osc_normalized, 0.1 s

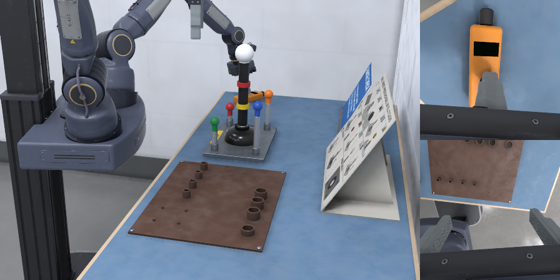R 366 -375 1229, 0 0 -100, 0 -100 0, 110. L 510 539 808, 27 2 -96, 66 -74 17, 0. Base. Camera 439 -1669 1482, -3 93 -37, 100 4 1

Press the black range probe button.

[0.000, 0.000, 0.000, 0.000, 0.000, 0.000, -1.00, 0.000, 0.000, -0.009, 0.000, 0.000, 0.000, 1.00, 0.000, 0.000, 0.000]
